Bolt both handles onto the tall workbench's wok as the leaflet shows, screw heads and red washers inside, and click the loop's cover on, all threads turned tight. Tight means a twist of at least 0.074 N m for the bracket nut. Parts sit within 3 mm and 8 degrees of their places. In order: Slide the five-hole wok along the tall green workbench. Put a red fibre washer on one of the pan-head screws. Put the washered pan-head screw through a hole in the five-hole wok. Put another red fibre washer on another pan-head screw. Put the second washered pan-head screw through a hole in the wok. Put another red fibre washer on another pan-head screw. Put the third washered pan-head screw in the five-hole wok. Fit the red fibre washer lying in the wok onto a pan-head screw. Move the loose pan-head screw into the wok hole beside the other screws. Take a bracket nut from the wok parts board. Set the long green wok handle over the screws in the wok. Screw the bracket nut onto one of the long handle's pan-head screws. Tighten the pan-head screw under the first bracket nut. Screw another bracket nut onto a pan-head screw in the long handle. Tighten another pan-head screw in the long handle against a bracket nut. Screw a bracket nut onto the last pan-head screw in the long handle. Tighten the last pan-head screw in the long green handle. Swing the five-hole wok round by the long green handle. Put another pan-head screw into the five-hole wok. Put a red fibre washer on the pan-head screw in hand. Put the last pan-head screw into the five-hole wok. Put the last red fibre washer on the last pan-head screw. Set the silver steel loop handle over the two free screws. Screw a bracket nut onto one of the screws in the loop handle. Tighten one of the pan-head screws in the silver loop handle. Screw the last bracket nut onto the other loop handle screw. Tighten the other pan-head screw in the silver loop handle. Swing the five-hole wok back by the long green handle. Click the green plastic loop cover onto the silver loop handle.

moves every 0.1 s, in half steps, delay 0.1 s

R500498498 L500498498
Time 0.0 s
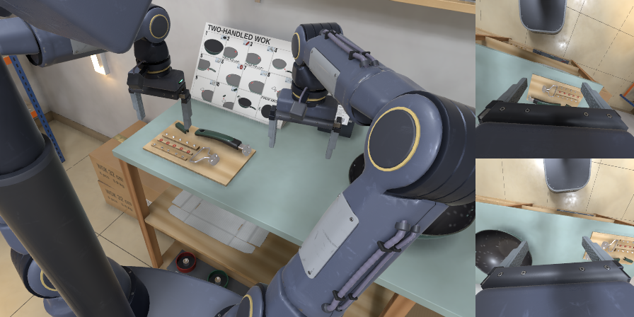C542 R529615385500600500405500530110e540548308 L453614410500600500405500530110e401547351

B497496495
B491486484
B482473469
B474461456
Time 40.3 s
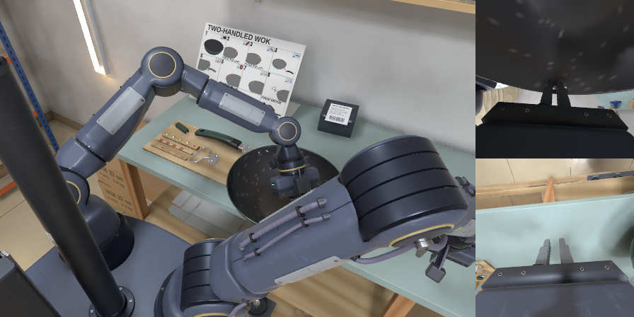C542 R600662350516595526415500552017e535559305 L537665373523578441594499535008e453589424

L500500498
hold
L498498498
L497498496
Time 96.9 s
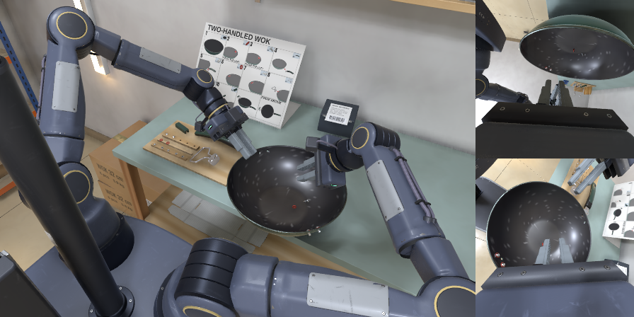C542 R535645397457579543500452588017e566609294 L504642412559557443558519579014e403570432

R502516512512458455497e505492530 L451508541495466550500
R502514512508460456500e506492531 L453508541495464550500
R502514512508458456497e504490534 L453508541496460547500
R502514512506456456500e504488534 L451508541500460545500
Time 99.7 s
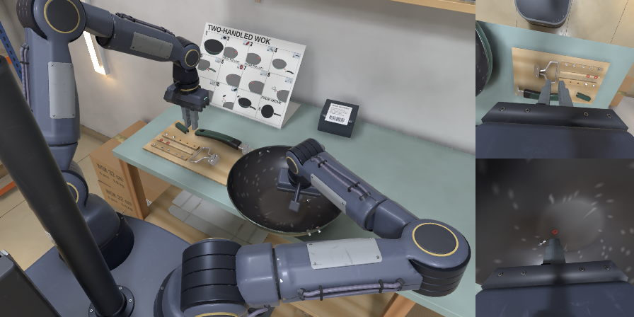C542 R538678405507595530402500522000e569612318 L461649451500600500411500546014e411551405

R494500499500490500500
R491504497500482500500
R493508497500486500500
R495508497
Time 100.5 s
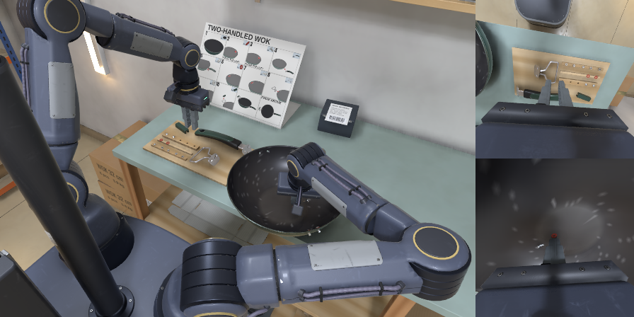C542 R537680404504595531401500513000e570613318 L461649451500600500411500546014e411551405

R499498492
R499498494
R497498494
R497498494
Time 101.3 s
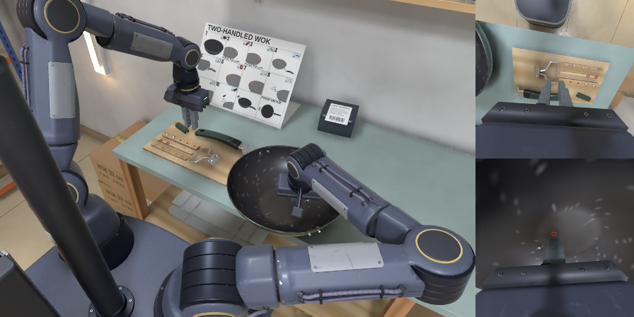C542 R536678402504595531401500513000e569612315 L461649451500600500411500546014e411551405

R497490496
hold
R500498498
hold
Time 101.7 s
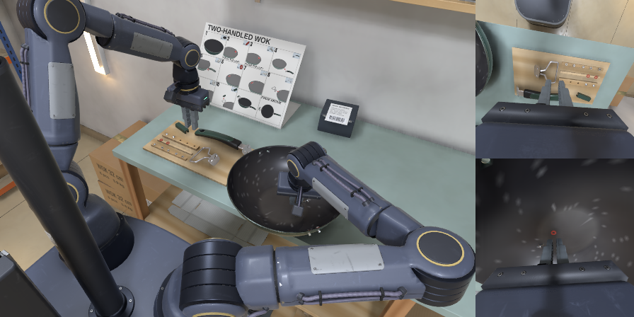C542 R536677402504595531401500513014e569611315 L461649451500600500411500546014e411551405

hold
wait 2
R498506500
R500514502
R498516500 L498500498
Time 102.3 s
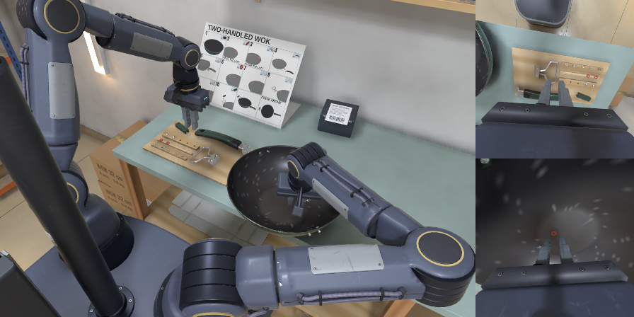C542 R536678402504595531401500513017e569612315 L461649451500600500411500546014e411551405

R497512496
R497508494
R500506498
R500506500
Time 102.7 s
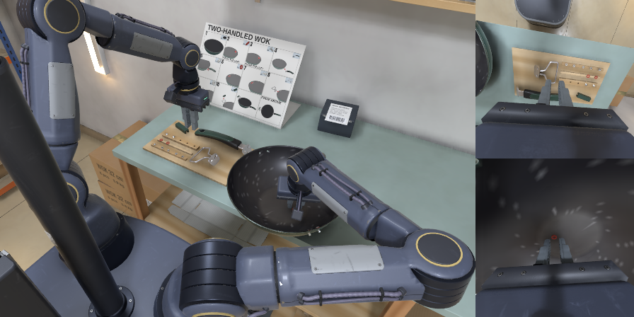C542 R536680401504595531401500513017e570613315 L461649451500600500411500546014e411551405

R498504500
R498504500
R498502498
hold
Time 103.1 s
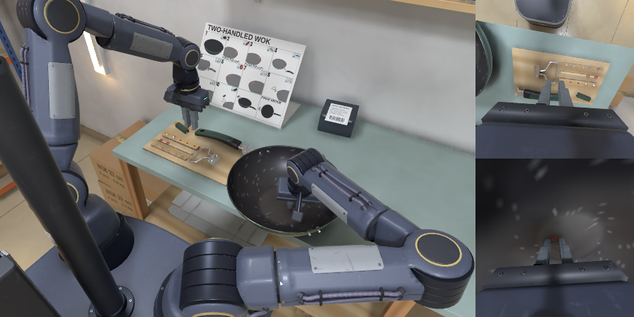C542 R536682402504595531401500513017e570614315 L461649451500600500411500546014e411551405

R498500498
hold
hold
hold
hold
R498500498
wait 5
R500500500
hold
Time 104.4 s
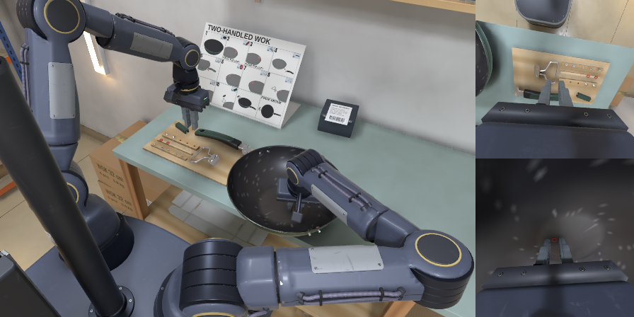C542 R536682402504595531401500513017e570614315 L461649451500600500411500546014e411551405

hold
R498498498
hold
R498500498
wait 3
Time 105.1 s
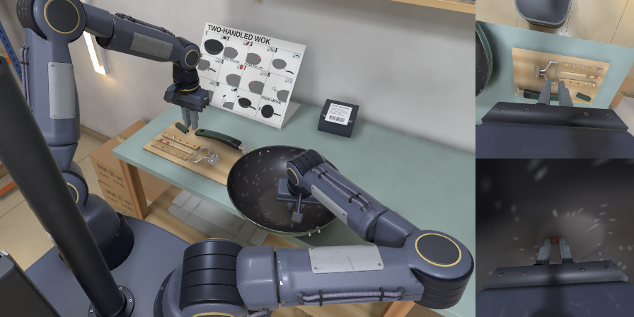C542 R536682402504595531401500513017e570614315 L461649451500600500411500546014e411551405

R498498500
hold
R498498502
R498498502
hold
R498500500
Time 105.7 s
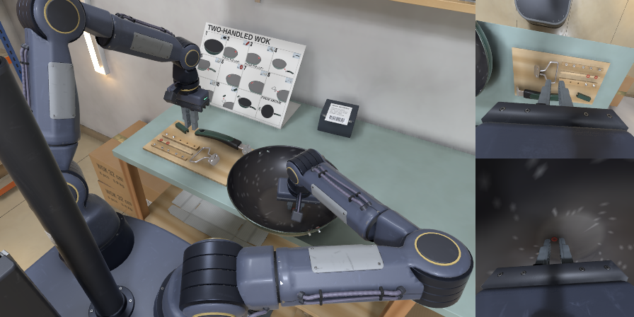C542 R536682402504595531401500513017e570614316 L461649451500600500411500546014e411551405

R498500500500498498497
hold
R498500498500500500500
hold
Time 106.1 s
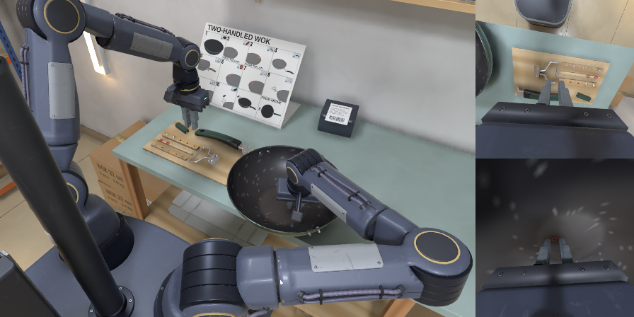C542 R536682402504595531401501512017e570614316 L461649451500600500411500546014e411551405

R498500498500500500497
hold
R498500498500500500497
hold
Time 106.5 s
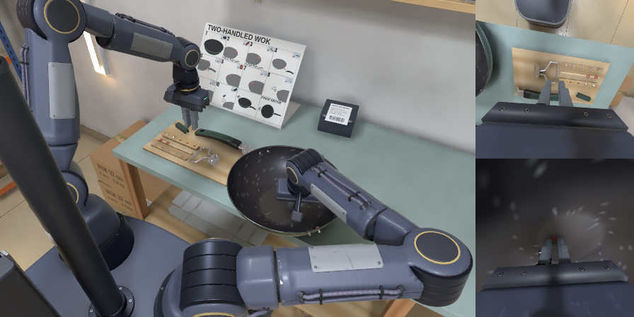C542 R536682402504595531401500513011e570614316 L461649451500600500411500546014e411551405

hold
hold
R498494500
R498484500
R498470500e499490496
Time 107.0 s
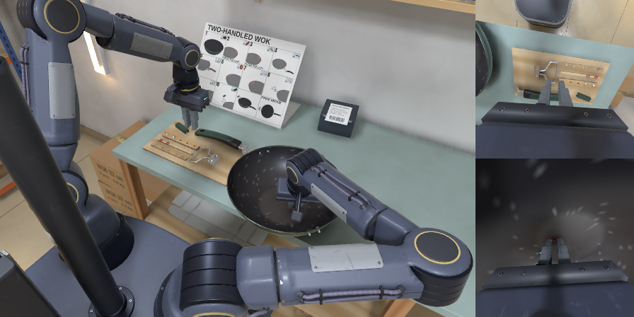C542 R536682402504595531401500513010e570614316 L461649451500600500411500546014e411551405

R498456498e497482494
R498438498e493468495
R500422498e489454494 L501498496500498500500
R498412500e488454492 L525498483498486498500
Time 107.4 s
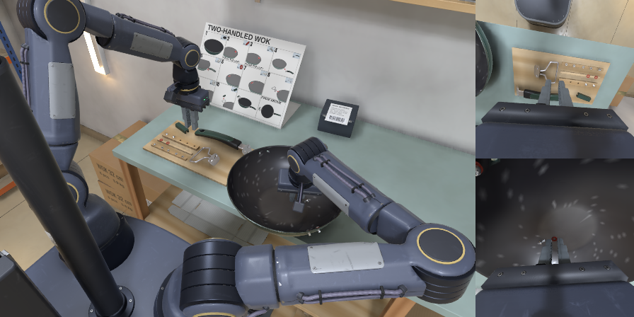C542 R536672402504595531401500513010e569610315 L462649451500600500411500546014e411551405

R502412498500502502500e488460490 L556498470497472496500
R514424489503508506500e489470474 L582500457495460495500
R530438476504514509500e491484451 L598500448493452495500
R556460459507524517500e492508420 L605500442493448495500
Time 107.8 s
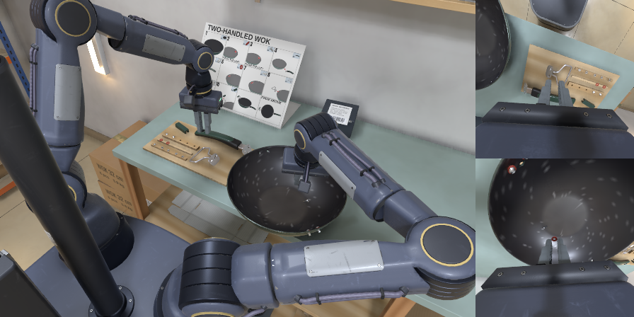C542 R538656401503595531401498516010e567601311 L474649445502600498404503526014e416552405

R574478446511534525500e488526401 L607498442493446495500
R584488436511540528500e485538393 L605498442491446496500
R584492436510540531500e481540406 L604498445491446496500
R586492436510540531500e477538419 L604500445489446496500
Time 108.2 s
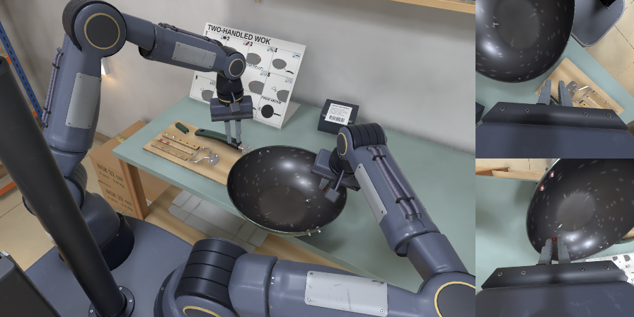C542 R553651390495592538410479538010e564605293 L496649433506600494401505489014e430555401

R586492438508538531500e477536429 L604500445489446496500
R586490436508538533500e480536445 L604498445489448496500
R584490438506536533500e485532460 L602498447489448496500
R584490438504536534500e486524468 L600500447487448498500
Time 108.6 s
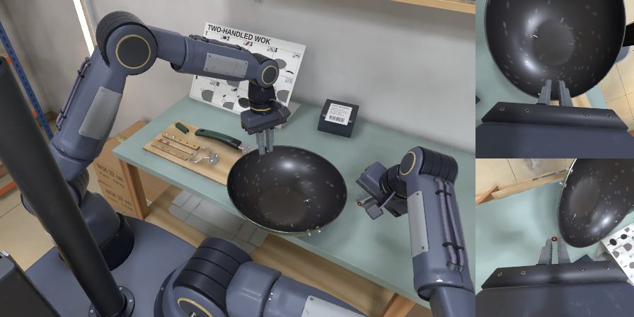C542 R572649377485587546431457558010e560612278 L519649422511599490412505452014e445560396

R579490443504534532500e490516479 L593504451487450498500
R563492452503528526500e496512491 L574512460492452499500
R543494466501518518500e500506498 L552522472496456501500
R519494482499510508500e503502504 L531532482500458500500
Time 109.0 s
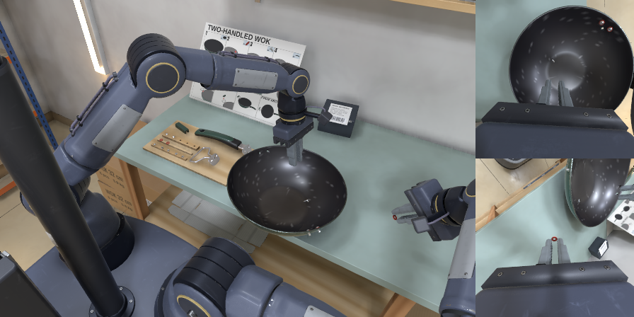C542 R587648366477582552456444570010e557616273 L537651413515598488435500424014e458569391

R505496495 L520538488500460500500
L513540492500460500500
L513542492500460500500
L515542491502462500500
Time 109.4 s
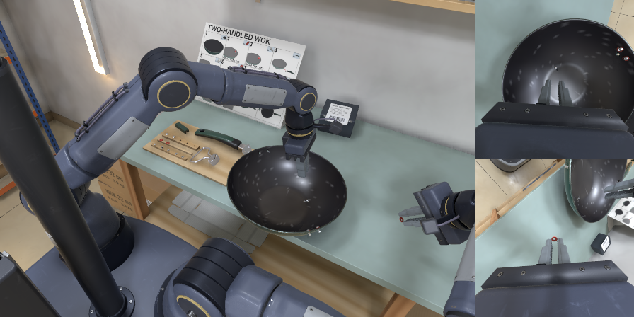C542 R589648365477582552459443571010e557617273 L541659411518598492459500409014e463573386

L515542491502462500500
L515540491502462498500
L515542491502460498500
L515542491500460498500
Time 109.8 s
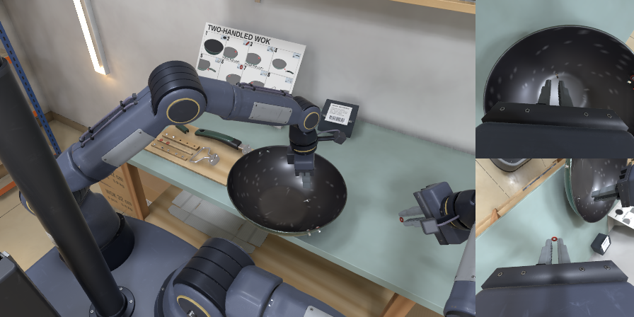C542 R589648365477582552459443571010e557617273 L545668409519598498485501401014e468578381

L513538492500462498500
L509530494501470496500
L507522495502480498500
L504510497500488498500
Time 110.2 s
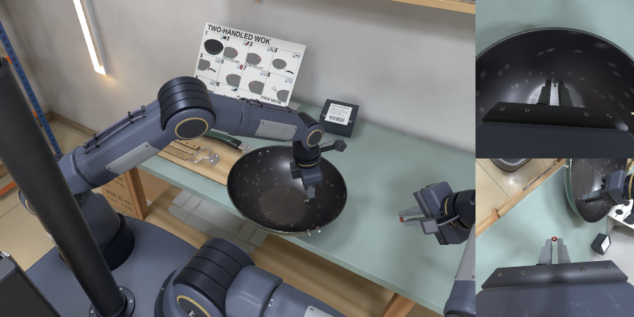C542 R589648365477582552459443571010e557617273 L548675408521598503510501400014e472583377

hold
hold
L496498499
L496500499501500496500
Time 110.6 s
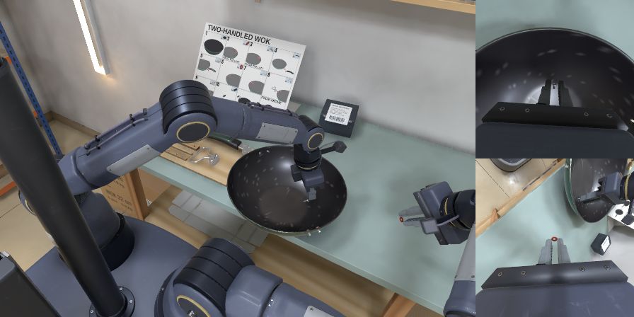C542 R589648365477582552459443571010e557617273 L548676408521598503513501401014e472584376

L496500499501496482500
L492500499501492469500
L492502501502492475500
L496506503
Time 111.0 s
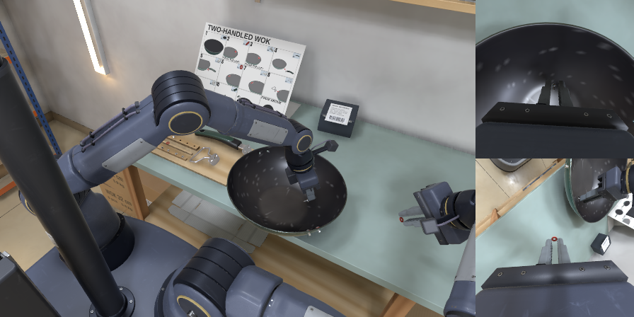C542 R589648365477582552459443571010e557617273 L548677408534594505517499401014e470579376

L502510500
L502512498
L502510498
L502506500
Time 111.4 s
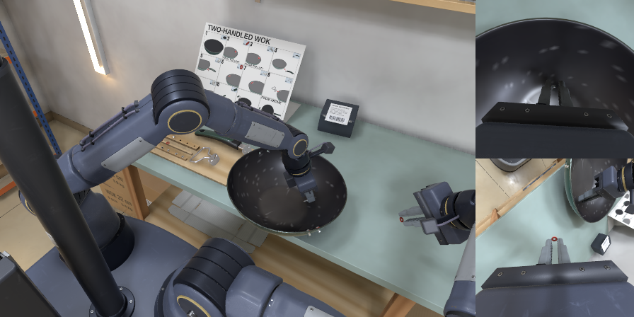C542 R589648365477582552459443571010e558617273 L548679408536593506518499402014e469579376

L502504500
L500502500
L498502500
hold
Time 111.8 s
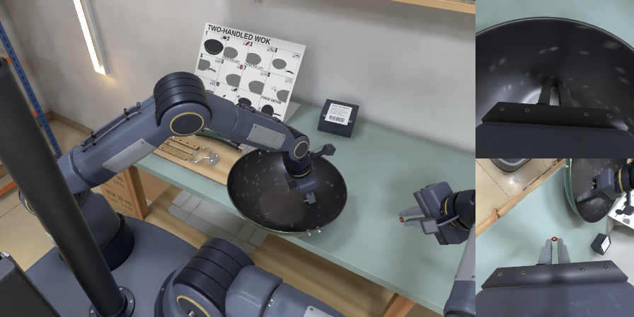C542 R589648365477582552459443571010e557617273 L549680408536593506518499402014e470580376

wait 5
L496498501
hold
hold
hold
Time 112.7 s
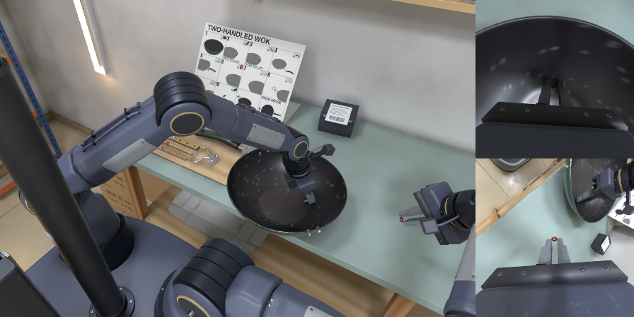C542 R589648365477582552459443571010e557617273 L549681408536593506518499402014e470580376

hold
L498500498
hold
L498500498500500500496
L496498501
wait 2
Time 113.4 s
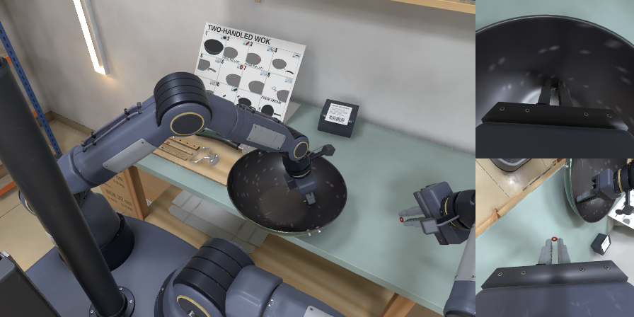C542 R589648365477582552459443571010e557617273 L549681408535593506518499402014e470580376

L498498498500500500497
L498498498500500500497
hold
L498504500500500500497
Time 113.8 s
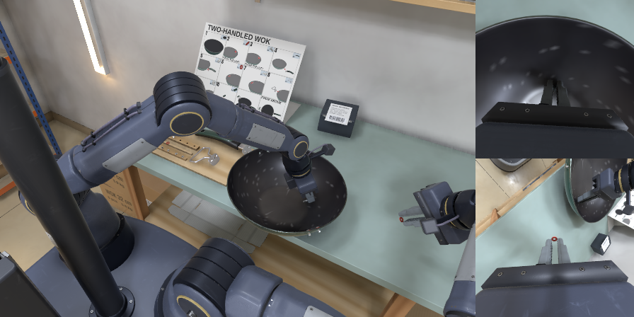C542 R589648365477582552459443571010e557617273 L549680408536593506518499402005e470580376

hold
hold
hold
hold
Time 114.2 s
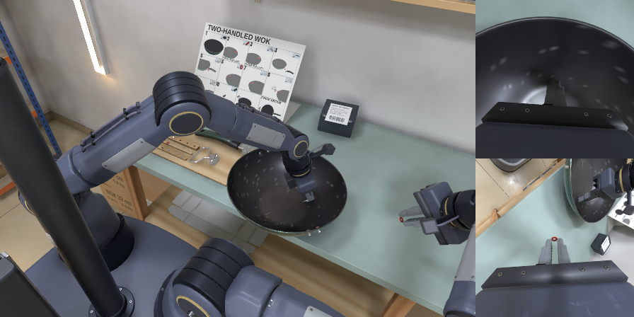C542 R589648365477582552459443571010e558617273 L549680408536593506518499402000e470580376

L496500501
L496496499500500500514
hold
hold
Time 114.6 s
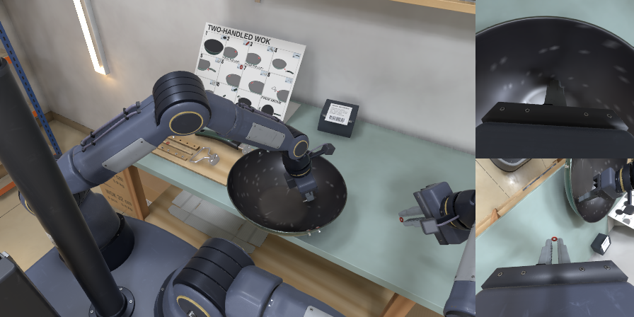C542 R589648365477582552459443571010e558617273 L549680408535593505518499402000e470580376

hold
hold
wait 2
L496502501
L494504501
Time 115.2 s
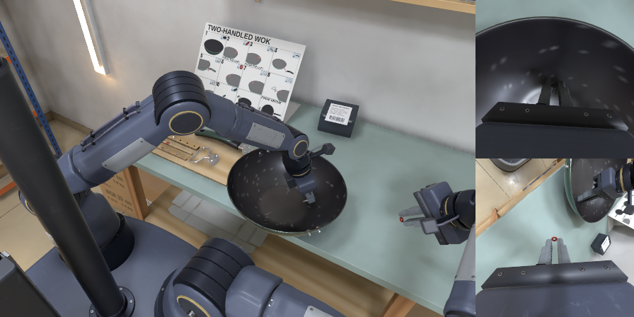C542 R589648365477582552459443571010e557617273 L549680408535593505517499402014e470580376

L496506499
L498504498
hold
L498502500
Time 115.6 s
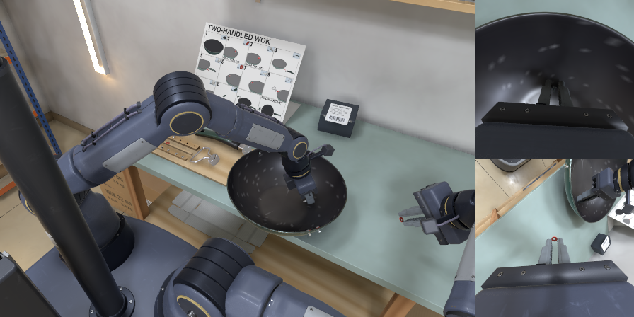C542 R589648365477582552459443571010e557617273 L548681408535593505518499402014e470580377

hold
L500502500
hold
hold
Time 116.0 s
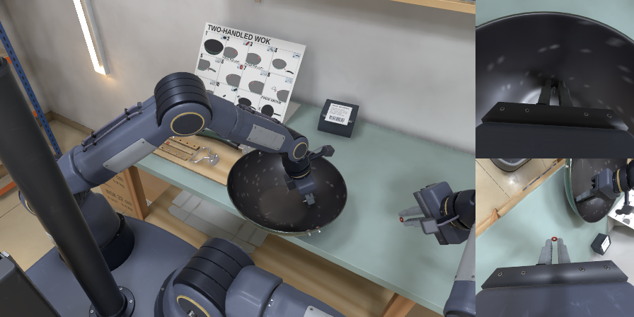C542 R589648365477582552459443571010e557617273 L549682408535593505517499402014e470581377

L498500500
hold
L498502498
L498498498
